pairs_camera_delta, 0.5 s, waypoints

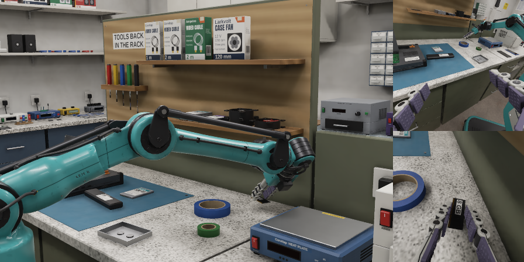R 203 196 1408, -28 55 79, 93 -7 37, 29. L -694 73 1306, 94 29 20, 26 -22 -94, 116. Camera 471, -1 -99 -16

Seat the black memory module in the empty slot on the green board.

R: position x=+0 y=+1 z=-35 rotation rx=+0.3 ry=-0.3 rz=+0.2 grip=-29 | L: position x=-1 y=+0 z=-1 rotation rx=+0.1 ry=+0.0 rz=+0.0
